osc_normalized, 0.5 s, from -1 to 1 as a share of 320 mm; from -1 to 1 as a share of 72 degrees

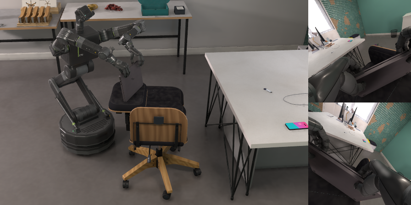R 656 -4 991, 6 23 -97, 84 51 18, 11, tips 15 31 124, 22 57 127, 5 57 125, -13 55 121, -26 53 109. L 583 152 989, 29 -24 -93, -90 -41 -17, 27, tips 16 -28 123, 21 -69 125, 4 -71 125, -13 -74 122, -28 -76 110. Base. Camera 2528 -1397 2197, -63 57 -53, 66 75 1

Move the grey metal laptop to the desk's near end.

[0.000, 0.000, 0.000, 0.000, 0.000, 0.000, 0.99, 0.000, 0.000, 0.000, 0.000, 0.000, 0.000, 0.000, 0.000, 0.000, 0.000, 0.000, 0.000, 0.000, 0.000, 0.000, 0.000, 0.000, -0.003, 0.000, 0.000, 0.000, 0.32, -0.002, 0.006, 0.004, 0.000, 0.001, 0.002, 0.000, 0.006, 0.001, 0.000, 0.015, 0.000, 0.000, 0.013, 0.000, 0.000, 0.000, 0.000]
